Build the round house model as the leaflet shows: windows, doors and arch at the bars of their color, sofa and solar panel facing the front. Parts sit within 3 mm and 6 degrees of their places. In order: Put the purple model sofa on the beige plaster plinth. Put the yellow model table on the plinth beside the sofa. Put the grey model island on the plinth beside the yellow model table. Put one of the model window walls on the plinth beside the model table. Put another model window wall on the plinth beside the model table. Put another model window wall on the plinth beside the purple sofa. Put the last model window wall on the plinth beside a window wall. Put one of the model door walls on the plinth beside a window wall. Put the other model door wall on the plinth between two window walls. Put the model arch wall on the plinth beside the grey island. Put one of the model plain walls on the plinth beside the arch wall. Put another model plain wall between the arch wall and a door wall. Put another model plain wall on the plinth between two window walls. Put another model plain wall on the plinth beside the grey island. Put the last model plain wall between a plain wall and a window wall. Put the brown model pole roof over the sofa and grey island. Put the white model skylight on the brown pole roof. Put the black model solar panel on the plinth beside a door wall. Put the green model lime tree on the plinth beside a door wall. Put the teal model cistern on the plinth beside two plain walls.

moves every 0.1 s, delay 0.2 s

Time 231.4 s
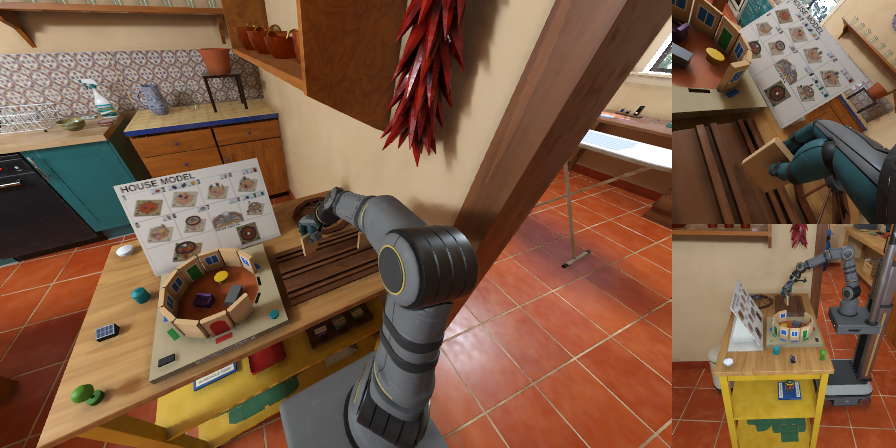C539 R481625377498600502422497562007t513533605i518554607m503552606e528551293

R460502454499477500500
R461502454499477500500
R461502455499477500500
R463504458499479501500
R468506464499481501500
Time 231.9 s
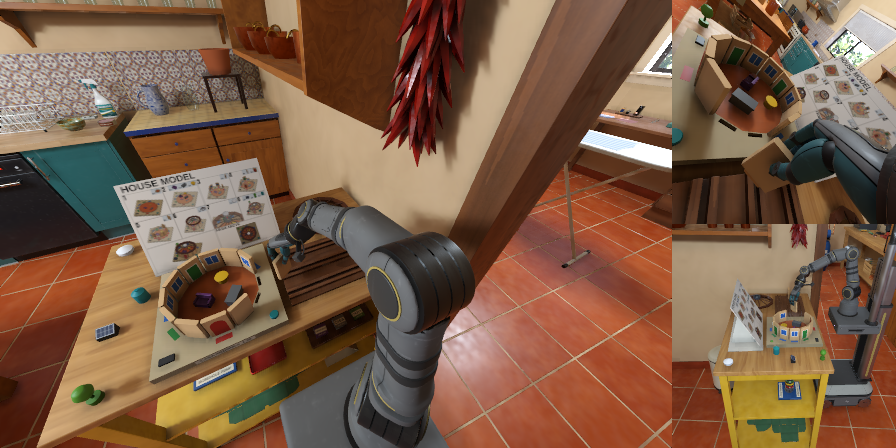C539 R463626356498600501404498530007t513533605i518554607m503552606e524550288

R478507475499487501500
R487506486500492500500
R495504494
hold
hold
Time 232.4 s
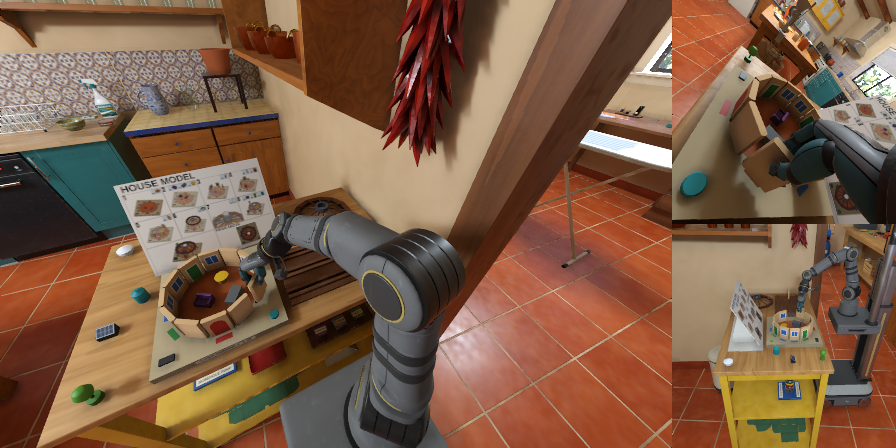C539 R449629341498600500400498504007t513533605i518554607m503552606e523550289

hold
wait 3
R498500502499497503500e506502509
R496501502499495506500
R496501502499494506500
R497501501500496505500
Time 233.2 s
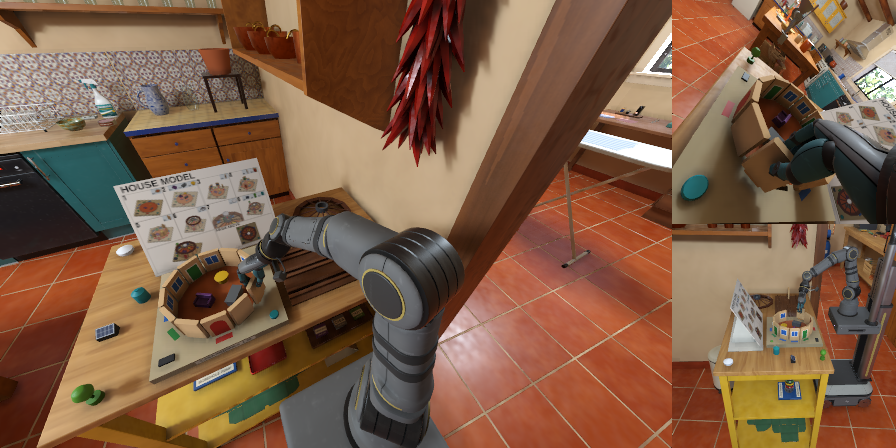C539 R449629341497600500400497502007t513533605i518554607m503552606e523550290

R498503501
R499506501
R500509501
R501509500
R501507500
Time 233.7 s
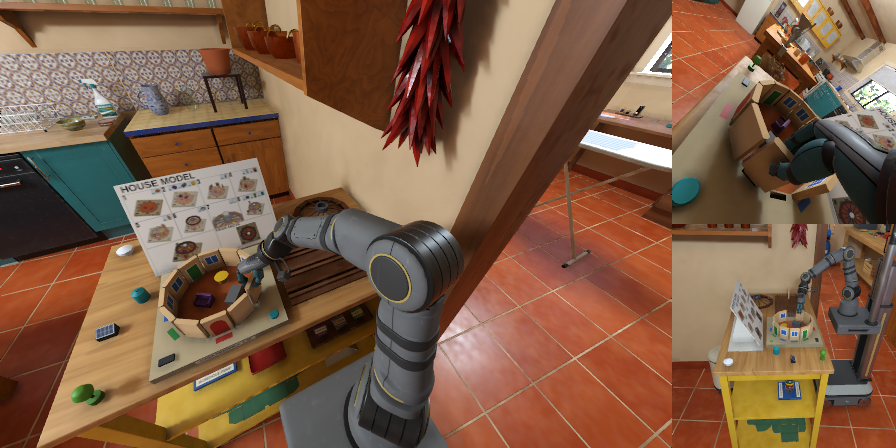C539 R447630342490600499401490497007t513533605i518554607m503552606e526551295

hold
hold
R500500501
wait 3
Rt499502499i500498499m500496498
Rt499500500i500499500m500499500
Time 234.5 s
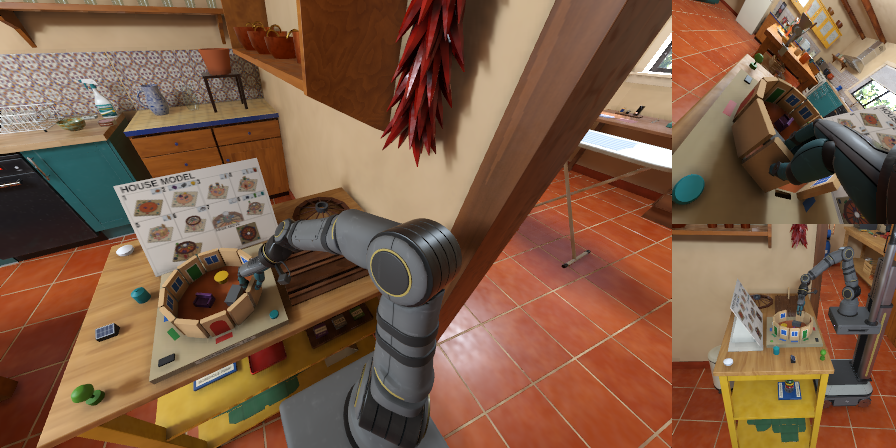C539 R447633341490600499401490497007t513534605i518554607m503552606e526552297

Rt500499500i500501500m500501500
R500499501t500499500i500502500m500502500
R500492501t500499500i500503500m500503500
R500483501t500498500i500503500m500503500
R501475500t500490499i500506499m500507499
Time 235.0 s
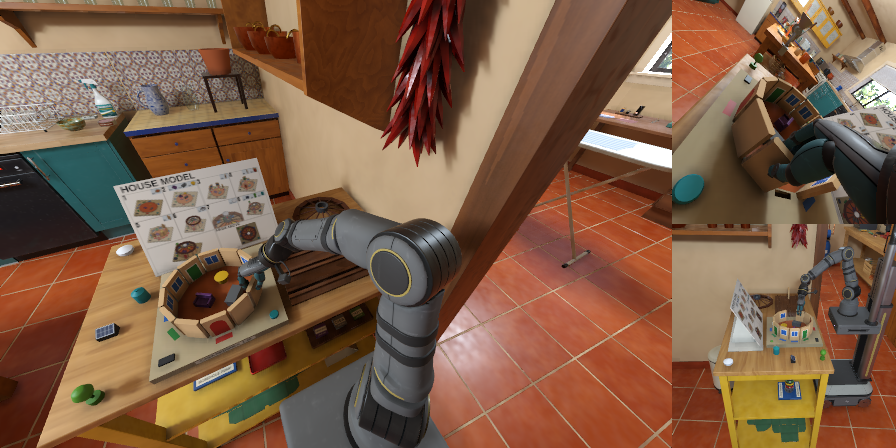C539 R447633341490600499401490497011t513531605i518556607m503554606e526552296

R501472500t500488499m500507499
R500471500i500502499m500504499
R500473500t500495500m500501500
R500481501m500499500
R501491501i500499500
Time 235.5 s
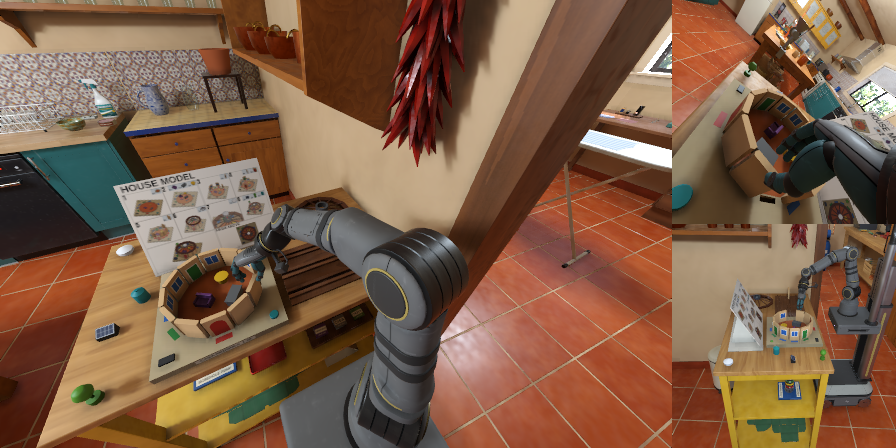C539 R447622341490600499401490497028t513520604i518561606m503561605e524550289

hold
hold
hold
B503496500
B510487500
B518476500
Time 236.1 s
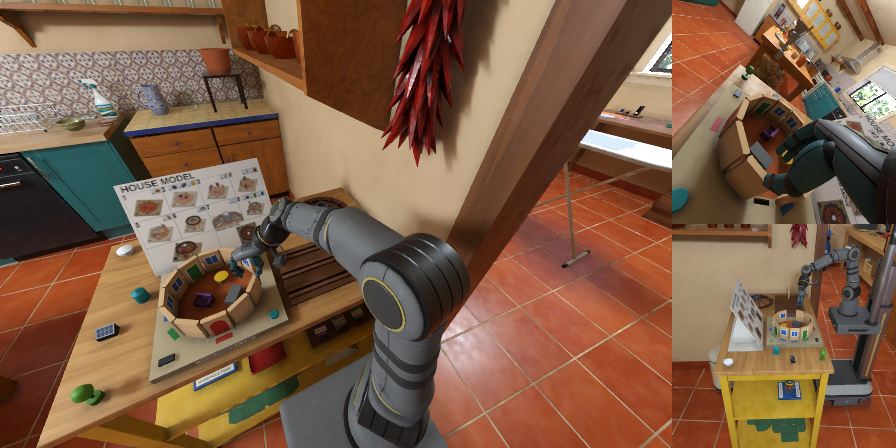C539 R447618341490600499401490497028t513519605i518560605m503560605e523550287

B522470500
B519474500
B511486500
hold
hold
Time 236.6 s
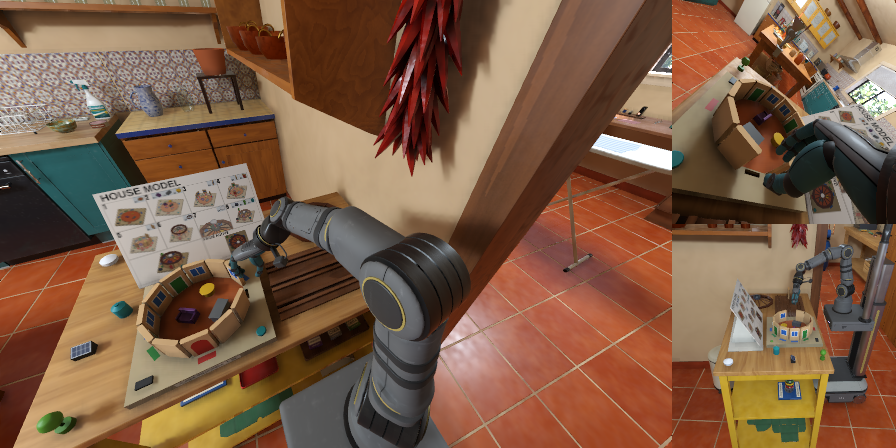C540 R447618341490599499401490497028t513519605i518560605m503560605e522550286

hold
hold
R509500506500504500500
R519501510500508500500
R533502517500514499500
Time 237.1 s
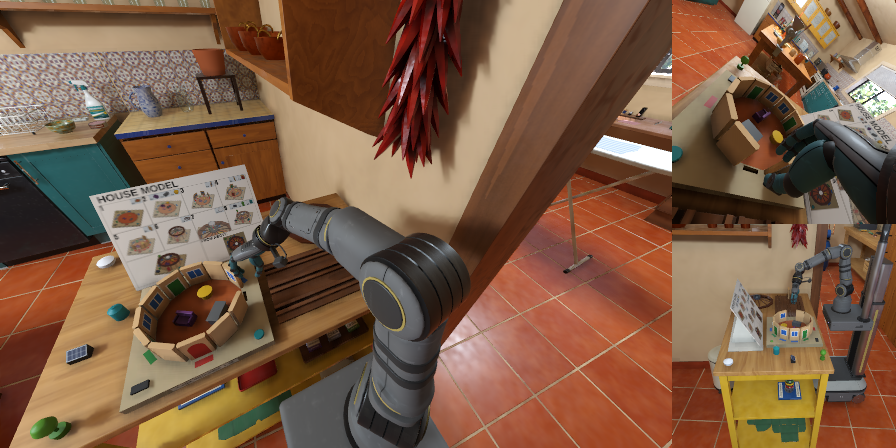C539 R447618341490600499401490497028t513519605i518560605m503560605e522549286

R542503522499518499500
R548502525499520499500
R549502526499521499500
R550503527499521498500
R550503527499521498500
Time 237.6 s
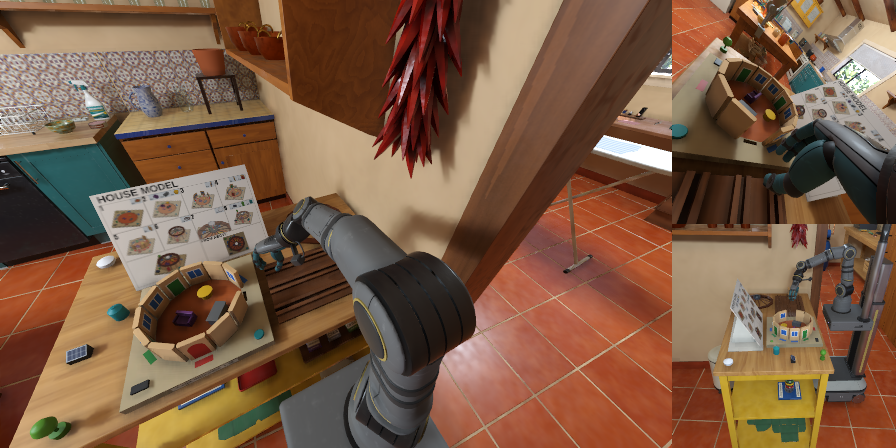C539 R462619349491600500402491518028t513519605i518560605m503560605e520549279

R550503527499521498500
R550503527500522498500
R550503526500522498500
R550503527500522498500
R549503527499521498500
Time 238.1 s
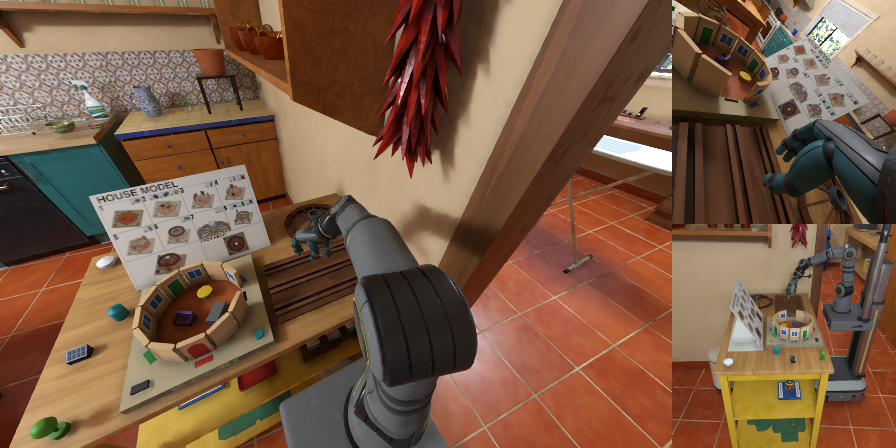C539 R484620361493600502413493549028t513519605i518560605m503560605e519549277

R549503527499521498500
R549503527499521499500
R549503526500521499500
R545503524500519499500
R539502520500517498500
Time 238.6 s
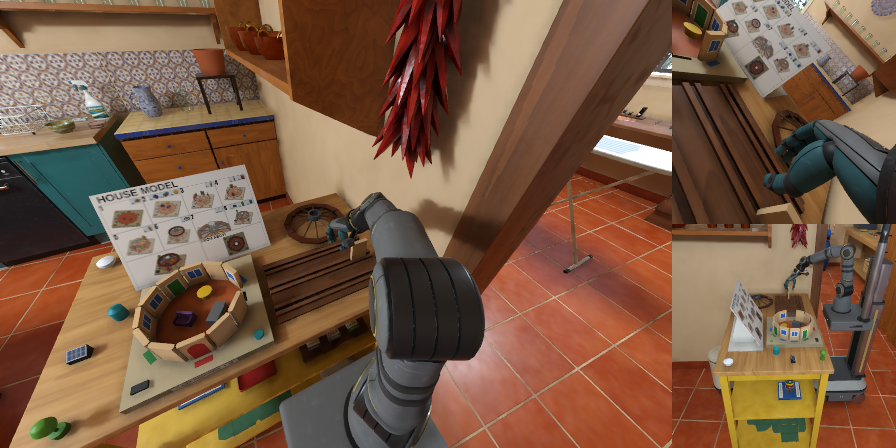C539 R509622373496600502437496578028t513519605i518560605m503560605e525549282

R527501515500512498500
R516501509500507499500
R506501504
R502500502500501500500
hold
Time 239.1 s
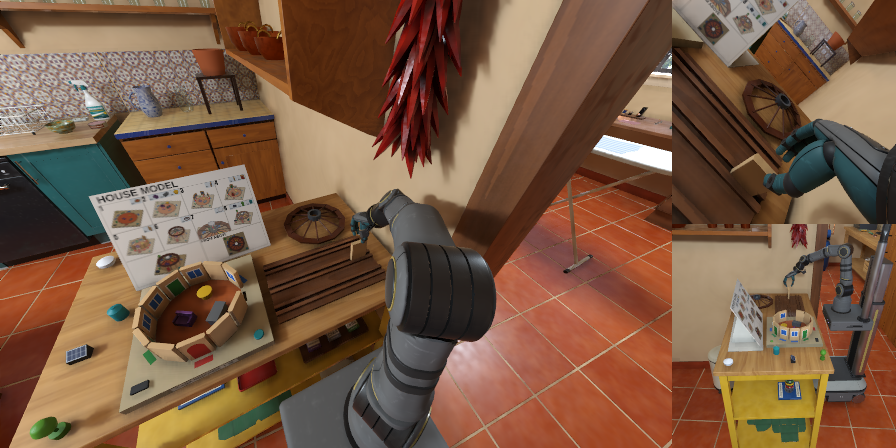C539 R523623380498600502454497589028t513519605i518560605m503560605e528549285

hold
R500500500
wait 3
R499507500
R499515500
R499524499500499499500
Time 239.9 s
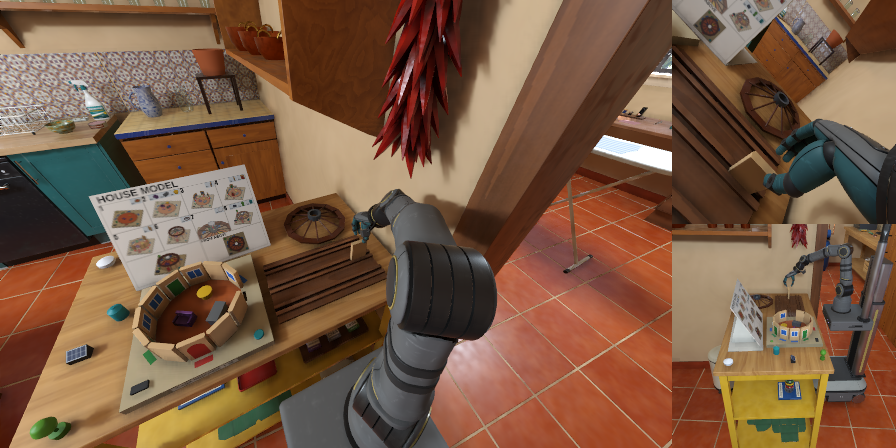C539 R523623381498600503455497589028t513519605i518560605m503560605e528549285

R500527500
R500523500
R500516500e509502506
hold
R500503500
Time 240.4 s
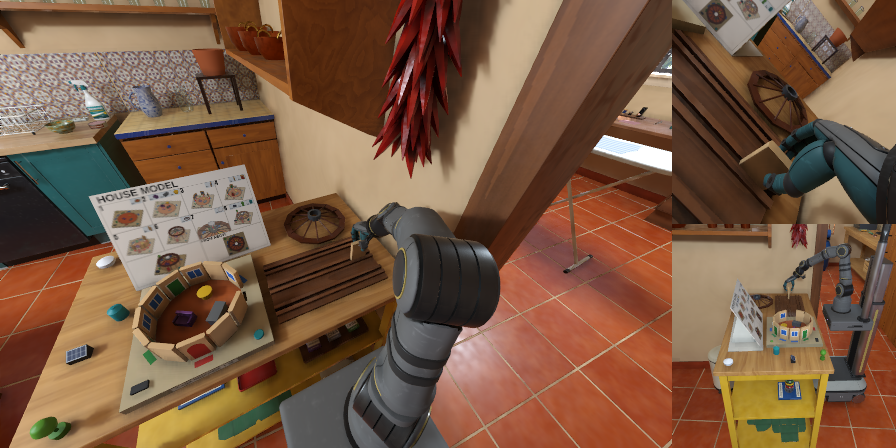C539 R523633380499600502454497589028t513519605i518560605m503560605e531550288

hold
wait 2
Rt500506501i500496501m500496501
Rt500507500i501496500
Rt500508500i501496500m500495500
Rt501510499i500495500m500494499
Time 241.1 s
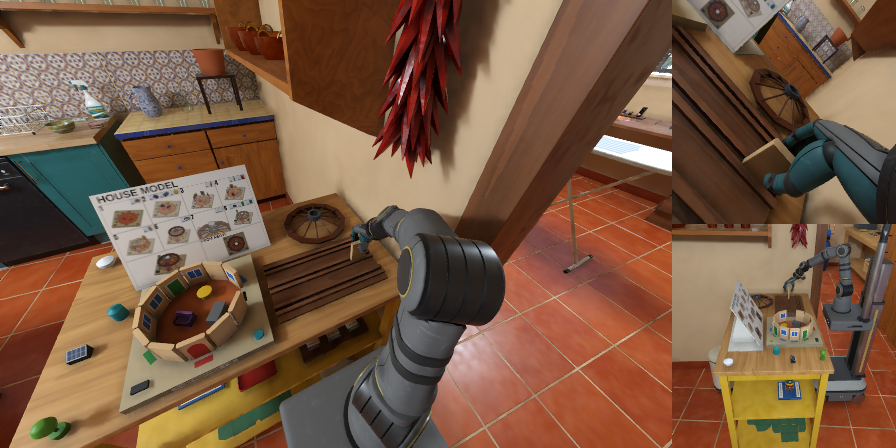C539 R523634380499600503454497589027t513520605i518559606m503560606e532550289

Rt501509499i500496500m500493499
Rt501509499i499495500m500494499
Rt501507499i499494499m500494499
Rt501512496i499493498m500493497
Rt500513496
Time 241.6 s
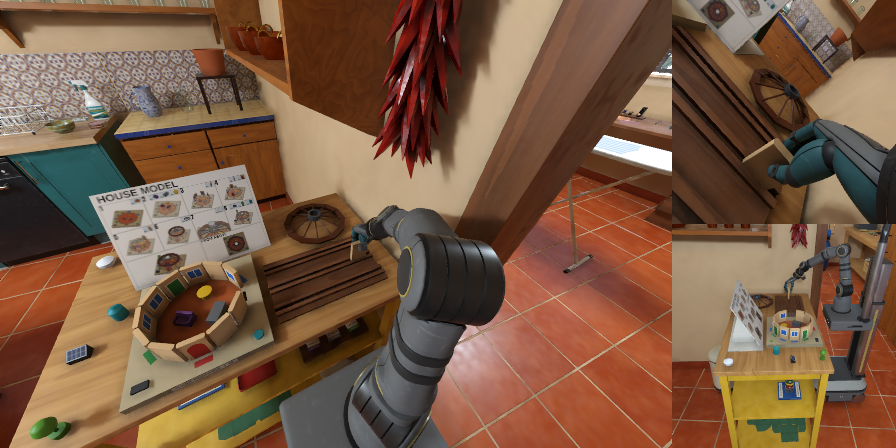C539 R523634380499600503454497589009t514531605i519553606m503552606e532550289

hold
Rt499513496
Rt499514496m501494498
Rt498514495
R500498501
R500491501
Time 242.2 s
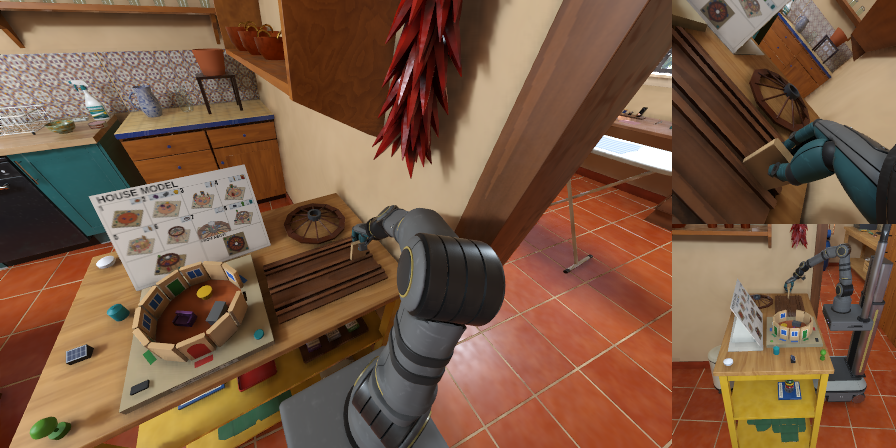C539 R523634380499600503454497589007t513532605i518552606m503551605e532550289

R500483500
R497476499500499500500
R492473497500496500500
R481477493500490500500
R470483488500484500500
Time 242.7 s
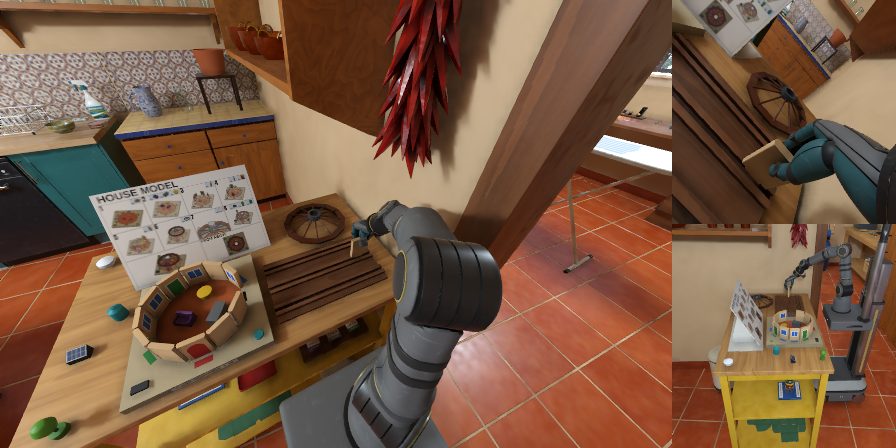C539 R523629380499600503454497589007t513533605i518553606m503552606e530550287

R463489484500480500500
R460491483499478500500
R460492483499478501500
R460491483499478501500
R461491483500478500500
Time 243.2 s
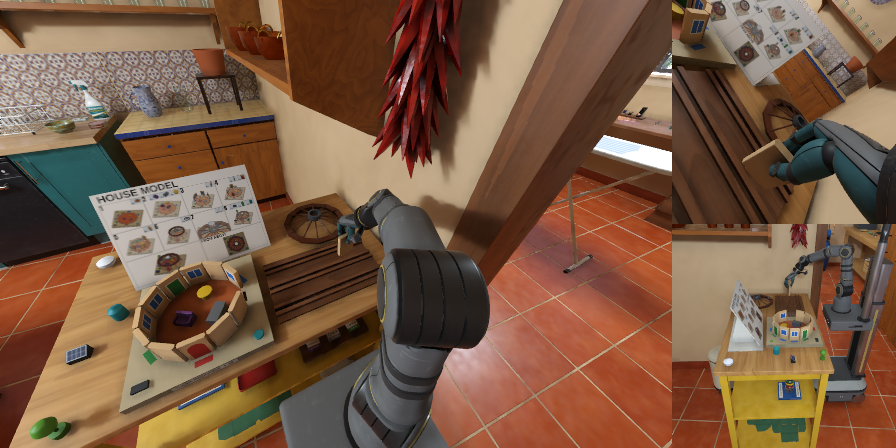C539 R510621375499600502434498575007t513533605i518553606m503552606e525549283

R460491483500478500500
R460492483500478500500
R460492483499478501500
R460492483499478501500
R461492484499478500500
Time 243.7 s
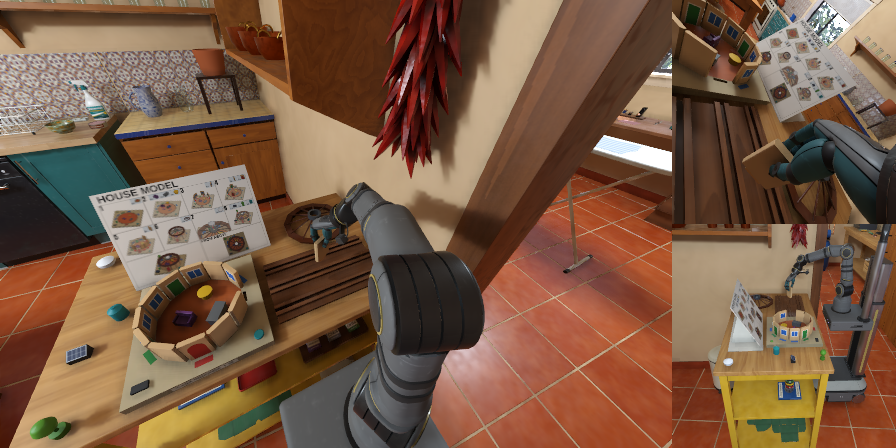C539 R492618367498600502412498548007t513533605i518553606m503552606e523549282

R461492484500478500500
R461491483500478500500
R460491483500478501500
R460491483500479500500e509505522
R460492483499479500500e509506527
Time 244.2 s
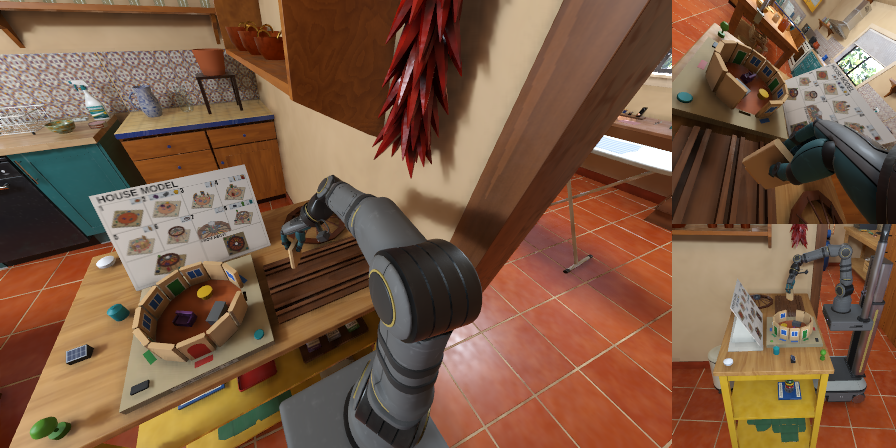C539 R472613358498600500401498512007t513533605i518553606m503552606e525550287

R461491484500479500500
R460492483500478501500
R460492483500478501500
R460493483499478500500
R462498484499479500500
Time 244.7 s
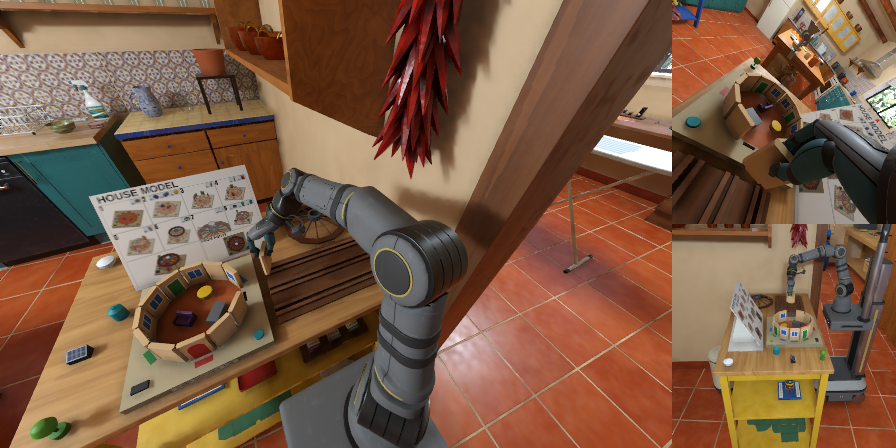C539 R455610351498600500402498481007t513533605i518553606m503552606e527552297

R471518488500484500500
R482538492500490501500
R492549497500495501500
R498548499
R500535500
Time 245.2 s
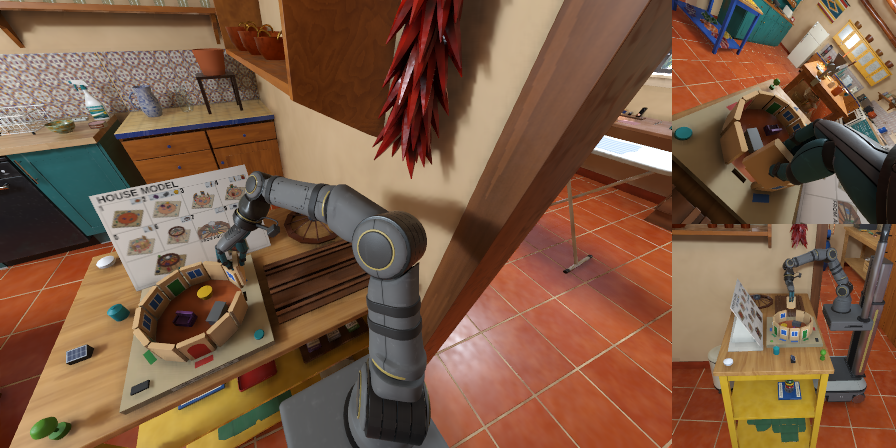C539 R440617344499600498411498454007t513533605i518553606m503552606e522560312

R501521500
R500509500
hold
hold
hold
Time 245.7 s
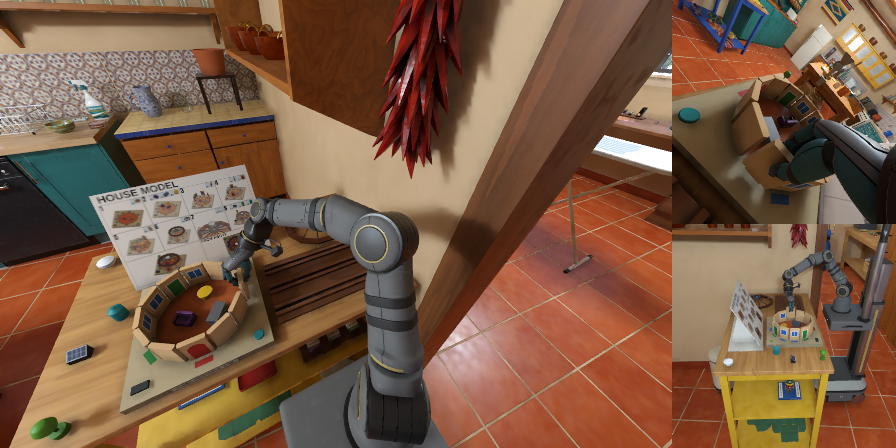C539 R439629344498600498412498453007t513533605i518553606m503552606e522562315

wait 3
R498500498501499500500
R496501496502499501500
R495501496502498501500
R497501497
R498502499501499500500
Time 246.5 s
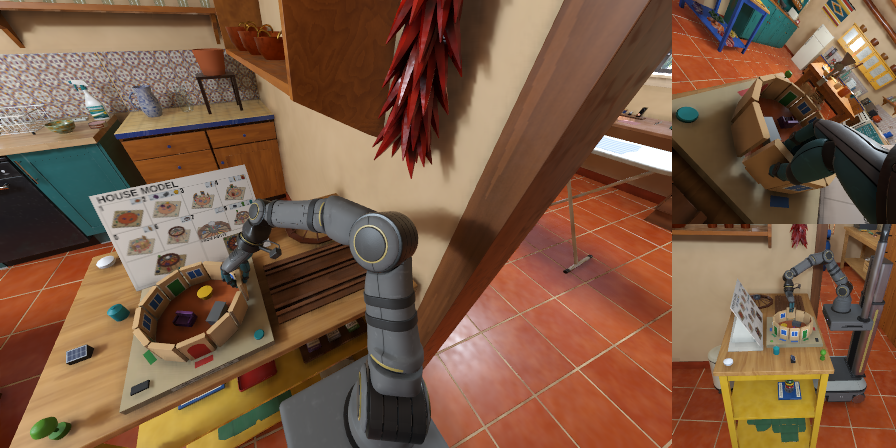C539 R438630343498600500412498452007t513533605i518553606m503552606e522562315

R500505500
R500508500
R501510500
hold
hold
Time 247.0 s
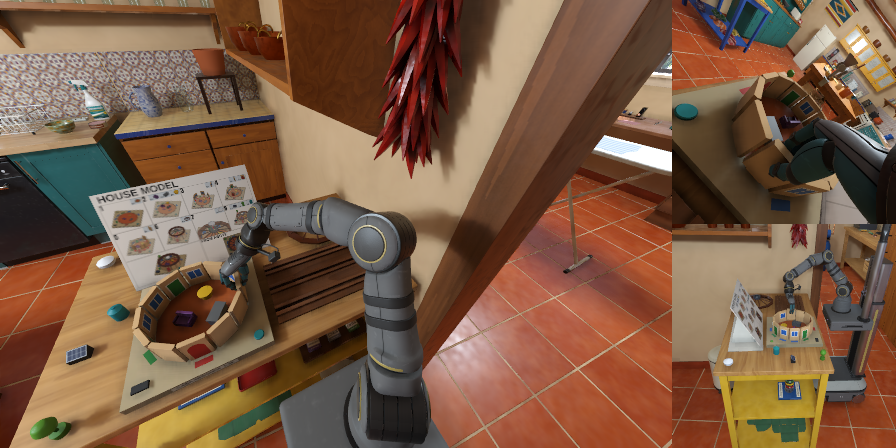C539 R437633343498600501413498451007t513533605i518553606m503552606e522563316

hold
R500501501
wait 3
Rt499502499i500497499m500496499
Rt500500501i500499500m500499500
Rt500499500i500501500m500501500
Rt500500499i500502500m500502500
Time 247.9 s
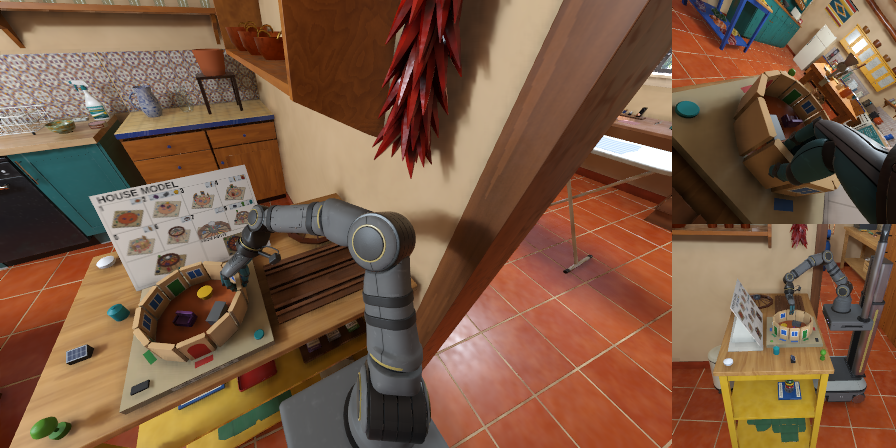C539 R437633343497600501413498451008t513532605i518553606m503552606e521563316

Rt500499499i500503500m500503500
Rt500498500i500503500m500503500
Rt500489499i500507499m500508499
Rt500485499i500511499m500512499
Rt500482499i500515499m500515499
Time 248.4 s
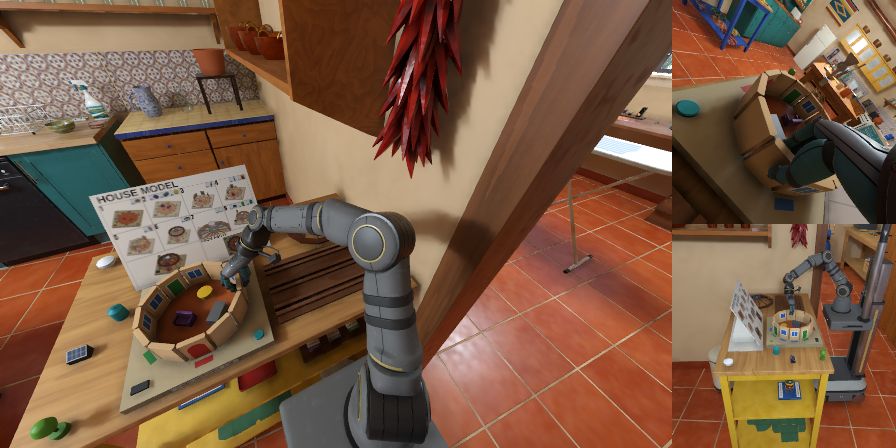C539 R437634343498600501413498451014t513529605i518556606m503555606e521563316

Rt500481500i500517500m500517500
Rt500482500i500517500m501517500
Ri500510500m501510500
Ri500503500
hold
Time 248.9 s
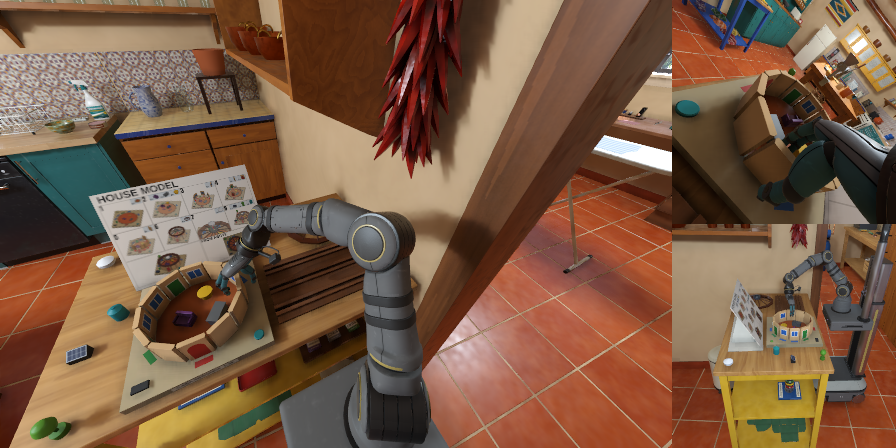C539 R437634343498600501413498451061t512504605i518578606m503578606e521563316

hold
hold
R500495500
R500487500
R501479501
R501474502500501500500
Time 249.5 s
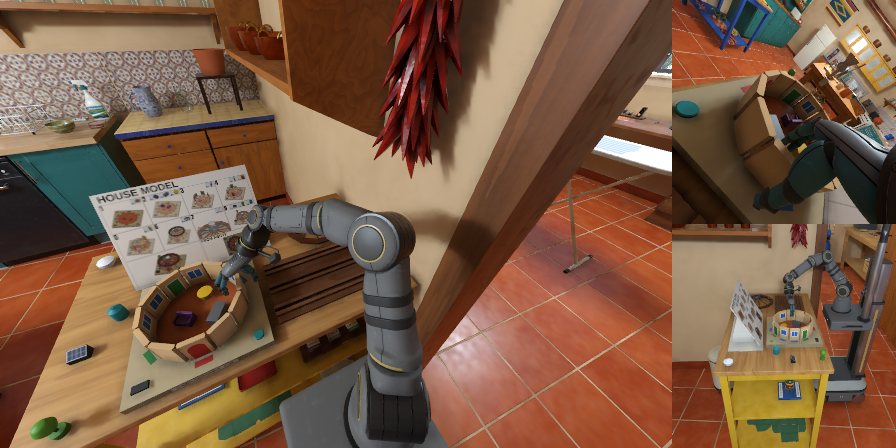C539 R437633343498600501413498451067t512500604i518579605m504580606e521563316

R504475509500505500500
R508478520500511500500
R512486530499517500500
R514494537499520501500
R515501540500521501500
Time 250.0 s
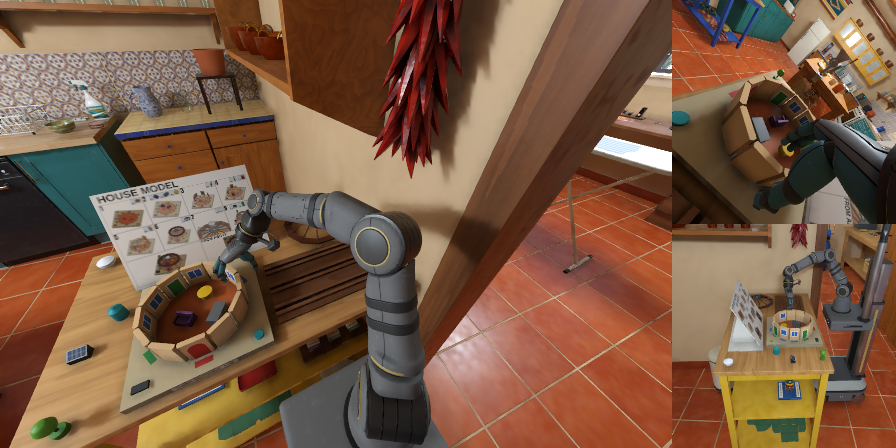C539 R439622347498600502409498458067t512500604i518579605m504580605e522560313

R515504540500522500500
R514505540500522500500
R514505540500522500500
R515505540500522500500
R515505540500522500500
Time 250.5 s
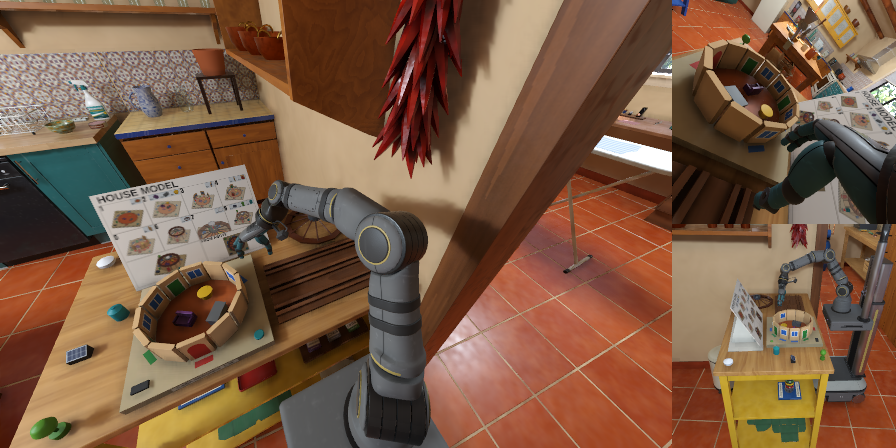C539 R445623365497600501400498491067t512500604i518579605m504580605e524560313

R515505540500522500500
R515505540500522500500
R515505539501522500500
R514505539501522500500
R514505539500522500500
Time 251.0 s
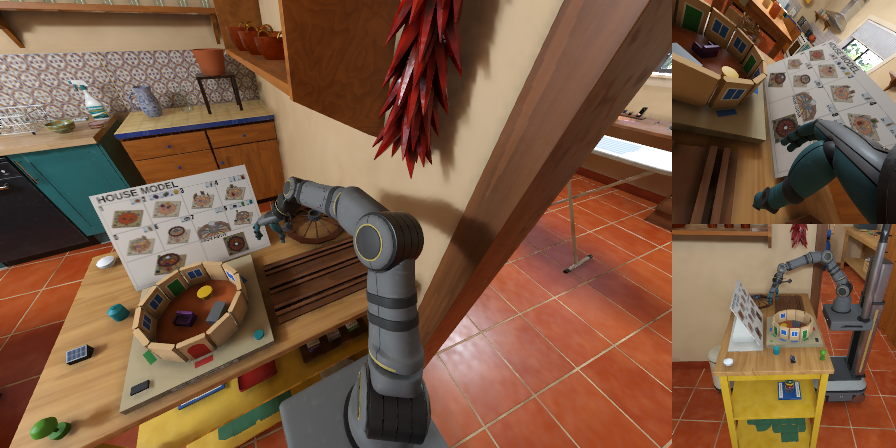C539 R452625383498600501403498525067t512500604i518579605m504580605e524563316

R515505540500522500500
R515505540500522501500
R515505540501522500500
R515505540501522500500
R514505539500521500500
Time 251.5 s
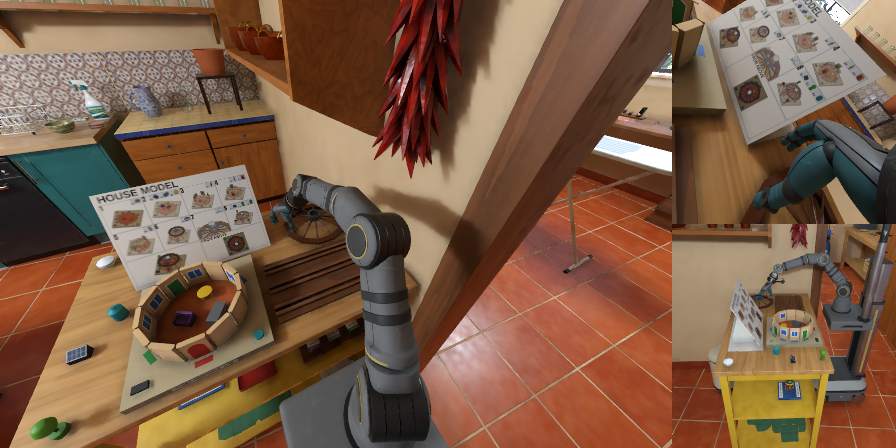C539 R459628401498600502418497557067t512500604i518579605m504580605e521566320

R515505539500521500500
R514505539500522500500
R514505538501521500500
R512505535501519500500
R510504527501515500500
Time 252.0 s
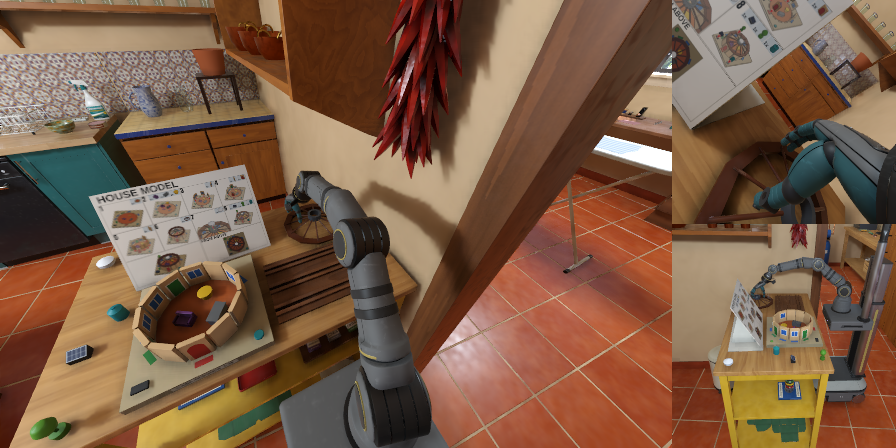C539 R466630419499600502442498581067t512500604i518579605m504580605e515574326

R506502517500510500500
R504501509
R502500504500502500500
hold
hold
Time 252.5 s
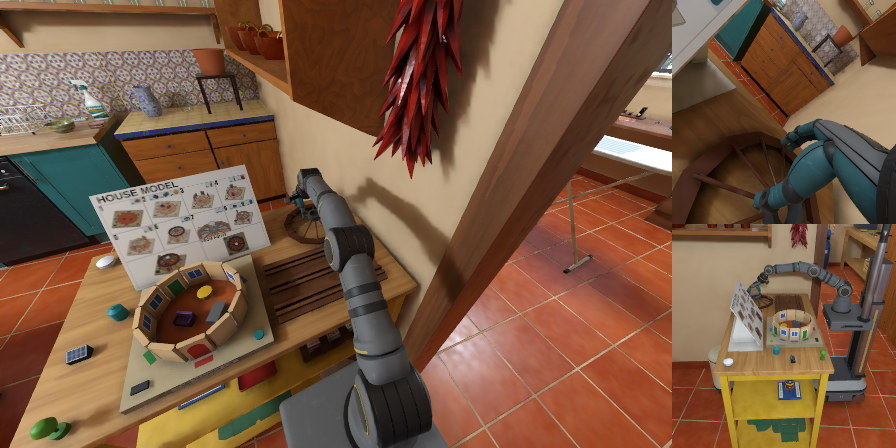C539 R469632428499600502457498590067t512500604i518579605m504580605e510583331

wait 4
R510499501
R520499502
R530499504
R533499505501500501500
R527500504
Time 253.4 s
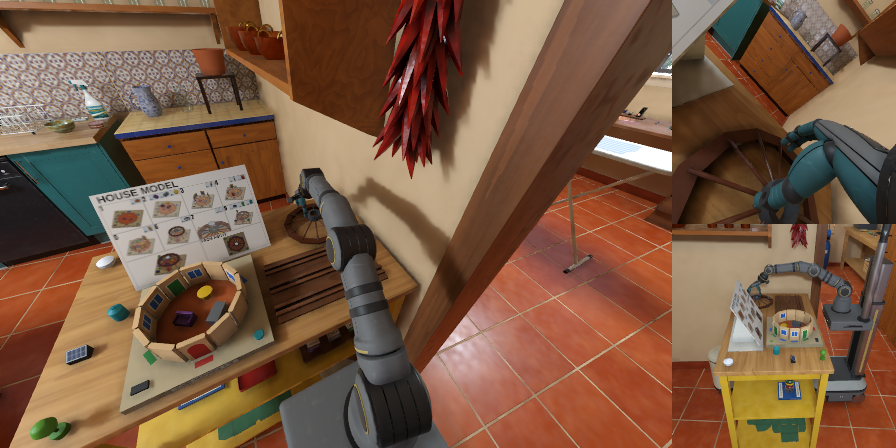C539 R473632429499600502457497590067t512500604i518579605m504580605e513582331

R517499502
hold
R503500500
R501500500
hold
